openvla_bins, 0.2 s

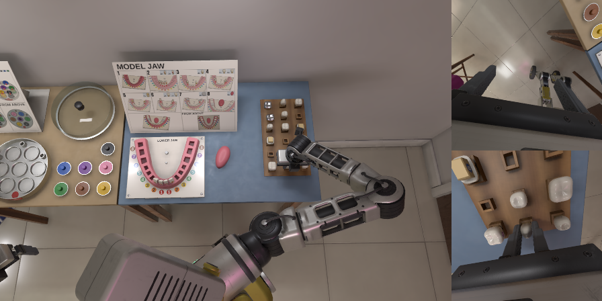R 232 55 1211, 1 32 95, 100 -2 0, 20. L -580 315 902, 1 32 95, 79 -58 19, 110. Base. Camera 1207, -1 -32 -95

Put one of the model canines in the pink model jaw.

128 126 121 128 128 128 1 128 128 128 128 128 128 255 128 128 128
